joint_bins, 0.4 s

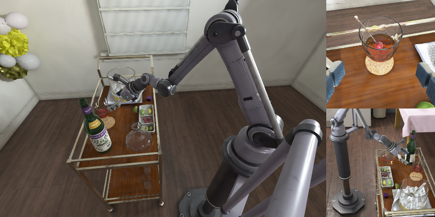R joints -3 39 146 31 46 138, 614 124 899, 67 41 -62, 53 -85 0, 106. Camera 53 416 1392, 46 -57 -68, -77 -63 0

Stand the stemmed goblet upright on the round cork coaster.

129 123 127 129 129 127 255
